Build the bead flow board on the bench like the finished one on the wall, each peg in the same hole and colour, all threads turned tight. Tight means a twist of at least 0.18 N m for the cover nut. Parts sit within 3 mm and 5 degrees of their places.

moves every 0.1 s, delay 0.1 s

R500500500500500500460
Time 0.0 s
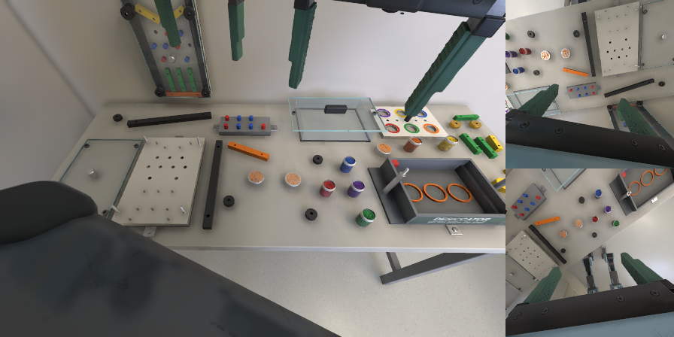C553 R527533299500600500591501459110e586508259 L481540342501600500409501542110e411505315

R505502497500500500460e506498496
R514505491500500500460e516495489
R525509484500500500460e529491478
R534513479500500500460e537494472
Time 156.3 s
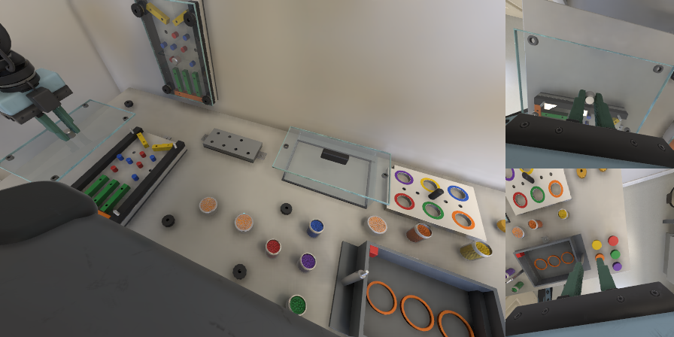C553 R607564245500600501591501459026e633535177 L396585338499600501541499591017e358536272

L552500476
L551501477
L545504480
L537508483
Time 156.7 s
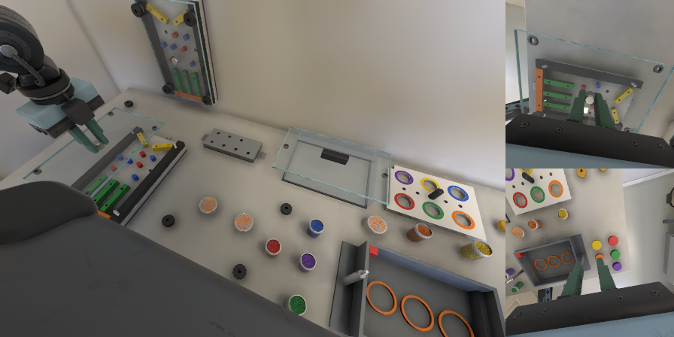C553 R607564245500600501591501459026e633535177 L417585329499600501541499591017e360537277

L522512490
L508514496
L501509499
L500503500
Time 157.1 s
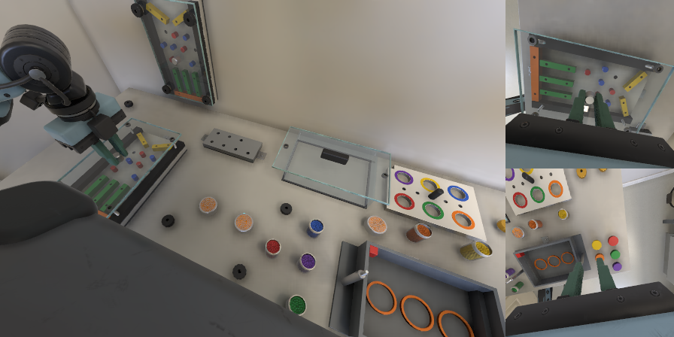C553 R607564245500600501591501459026e633535177 L425591325500600501541499591017e362538281

hold
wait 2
L500501500
L500502501
L500503501
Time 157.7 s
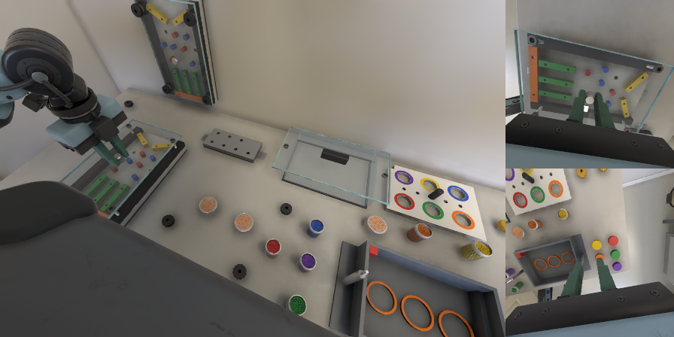C553 R607564245500600501591501459026e633535177 L425591325500600501541499591017e362538281

L500504500
L500504499
L499504500
L500504500
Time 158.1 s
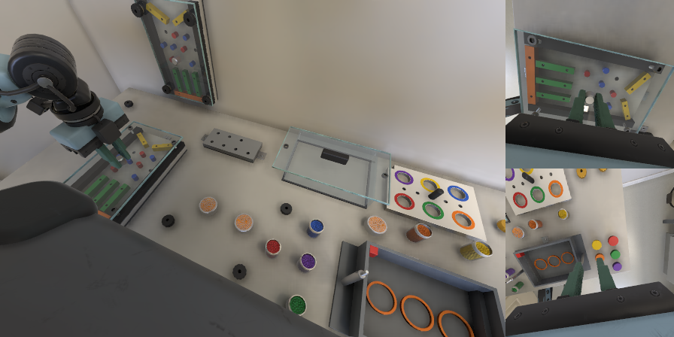C553 R607564245500600501591501459026e633535177 L425593325500600501541499591017e362539282

L500504500
L500504500
L500504500
L500504500
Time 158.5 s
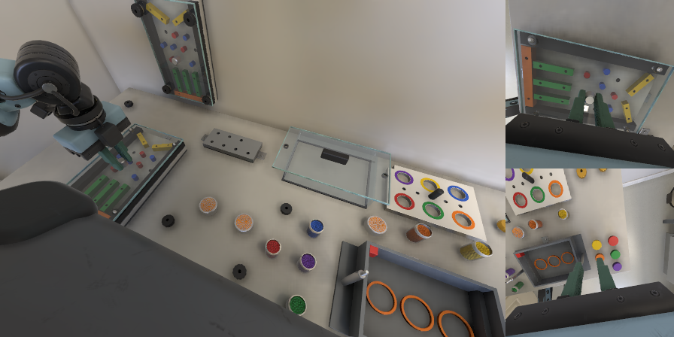C553 R607564245500600501591501459026e633535177 L425595325500600501541499591017e362539282

L500504500
hold
hold
L500499500
hold
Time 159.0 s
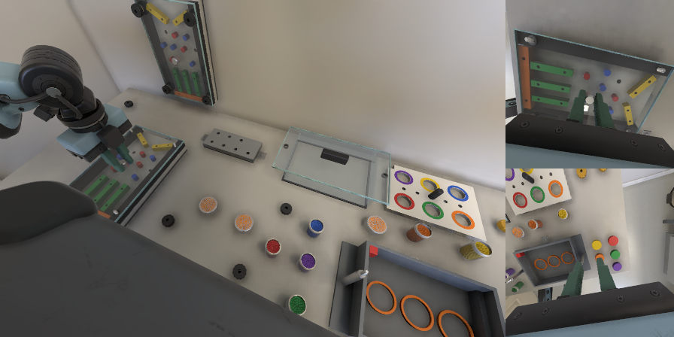C553 R607564245500600501591501459026e633535177 L425597325500600501541499591017e362539282

hold
hold
L500500500500500500516
hold
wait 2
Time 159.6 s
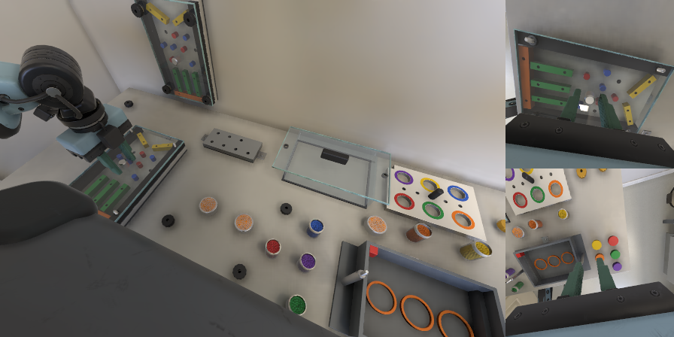C553 R607564245500600501591501459026e633535177 L425597325500600501541499591033e362539282

L500497500500501500500
L500488500501503500500
L498480506501507500500
L492478520501511500500
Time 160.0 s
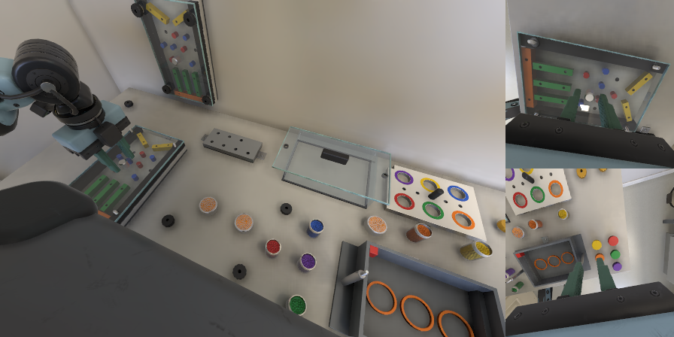C553 R607564245500600501591501459026e633535177 L425595325500600501543499590033e362539281

L487481534501514500500
L483489544502518501500
L481496550502520501500
L481499552502521501500
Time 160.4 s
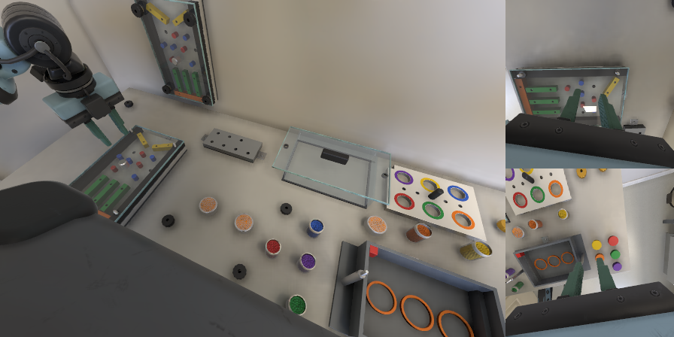C553 R607564245500600501591501459026e633535177 L419587341500600504564497577033e364539285

L481500552503522502500
L480501552503523502500
L480500552503523502500
L480500552503522502500
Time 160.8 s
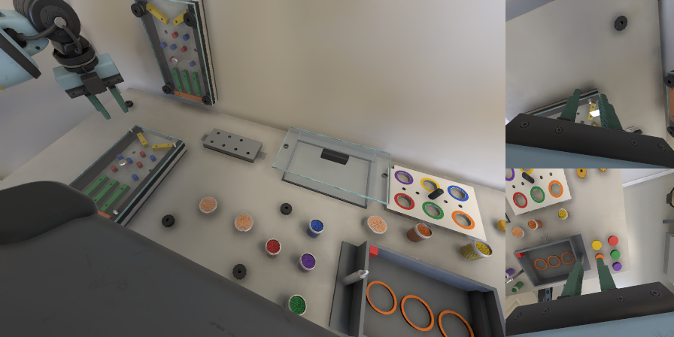C553 R607564245500600501591501459026e633535177 L411587363500600506585497552033e370543294

L480501552503521502500e524503526
L480502552503520503500e528499528
L482504549503518503500e531501527
L485511539502514502500e529503523
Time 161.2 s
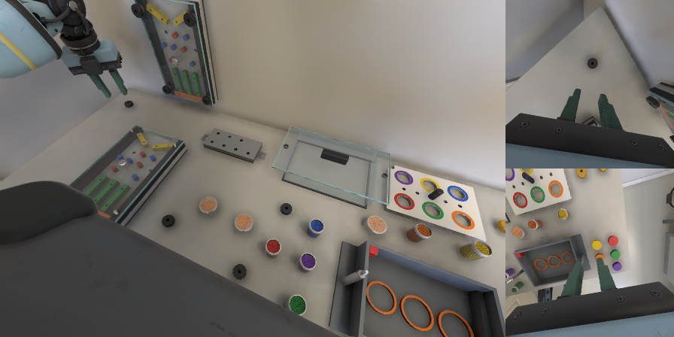C553 R607564245500600501591501459026e633535177 L403587385499600509597498524033e381544305

L489518527502510502500
L494519514502506502500
L498516505
hold
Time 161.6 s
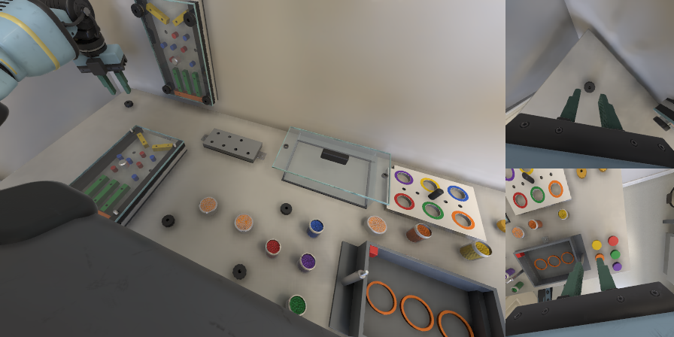C553 R607564245500600501591501459026e633535177 L399594394499599511599500511033e390546312

L500502500
hold
hold
L500513501500501500500
L500525501
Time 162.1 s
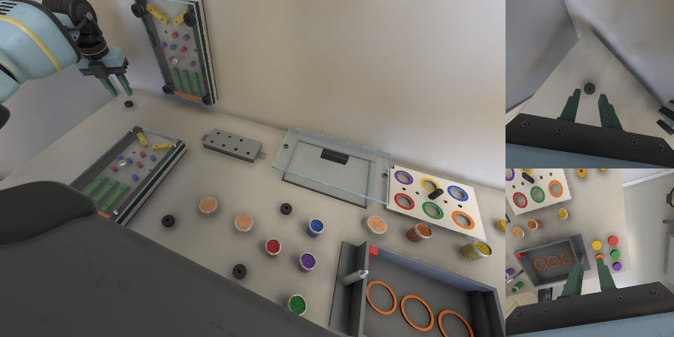C553 R607564245500600501591501459026e633535177 L399595394499599511599500511033e390547312

L500527502500501500500
L499520502
L500510501
hold
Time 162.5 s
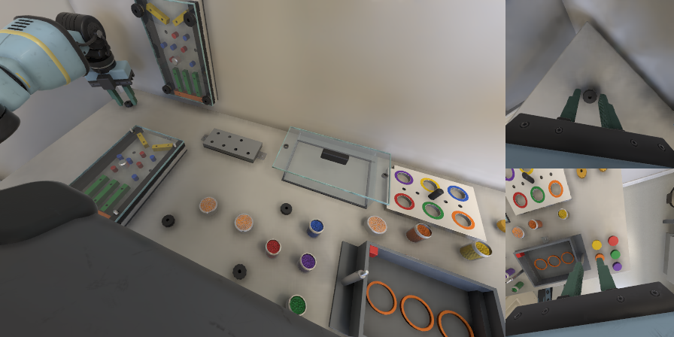C553 R607564245500600501591501459026e633535177 L399605395499599511599500510033e391550313

hold
L500500500
L500500500500500500483
hold
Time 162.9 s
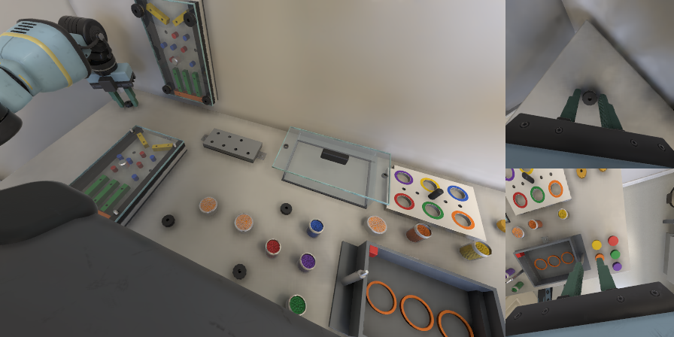C553 R607564245500600501591501459026e633535177 L399605395499599511600500510033e391551313

hold
hold
L500498500
L500489500
L500478500500499500500
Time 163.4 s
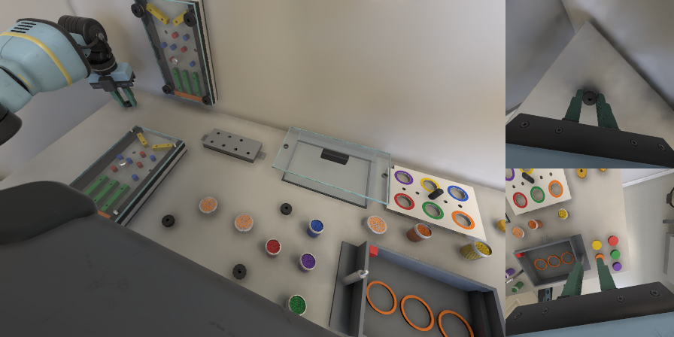C553 R607564245500600501591501459026e633535177 L399605395499599511600500510025e391551313

L501465497500493500500
L504459491499486499500
L512466478499478499500
L519479464499473500500
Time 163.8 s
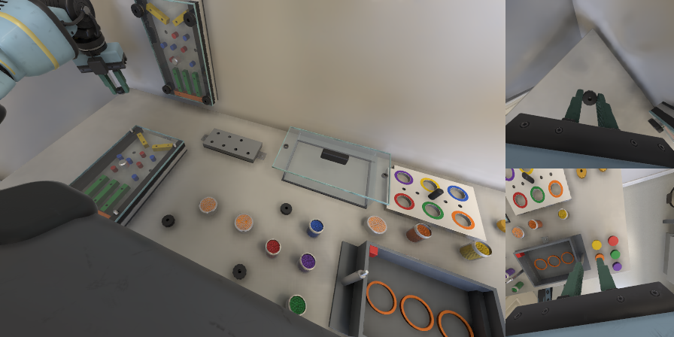C553 R607564245500600501591501459026e633535177 L400590392498599511597499524025e389546312

L523490455499469500500
L526497452499466499500
L527500451499465499500
L527501450499465500500
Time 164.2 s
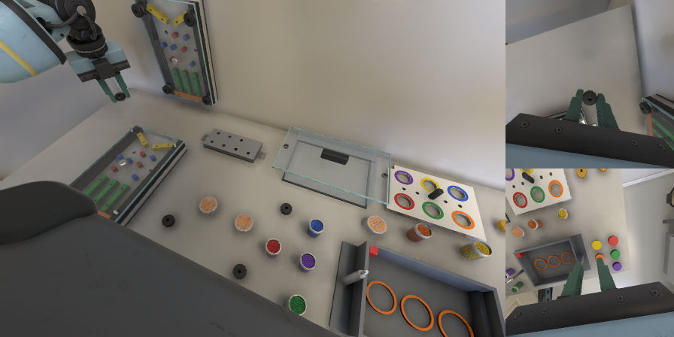C553 R607564245500600501591501459026e633535177 L409586376494599509580499560025e379545304

L525504454499470500500
L522508460500476500500
L514513473500484500500
L507516488499492500500
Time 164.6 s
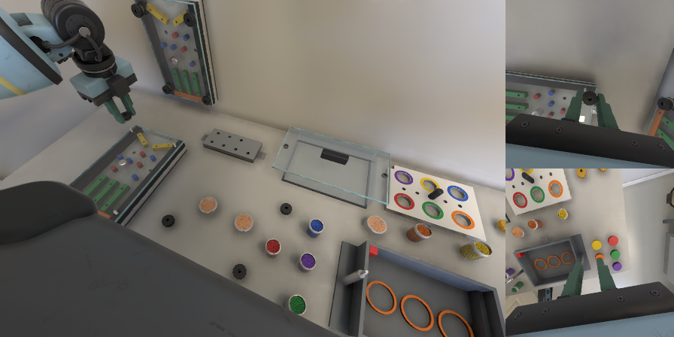C553 R607564245500600501591501459026e633535177 L420588356490599507544498590025e373545298

L502513497
L500507500
hold
L500500500
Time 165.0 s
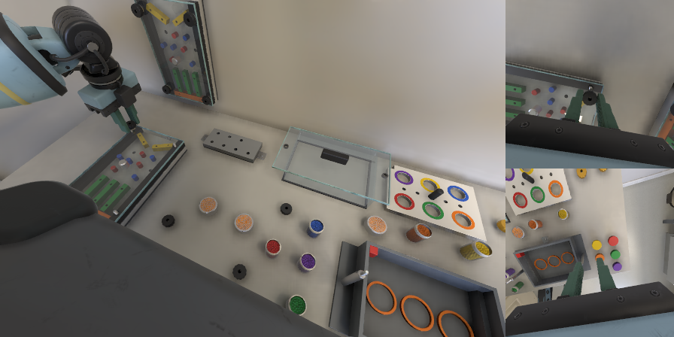C553 R607564245500600501591501459026e633535177 L421592354490599505540499592025e373546297

hold
L499500501
L496500502
L495500502
L495501502
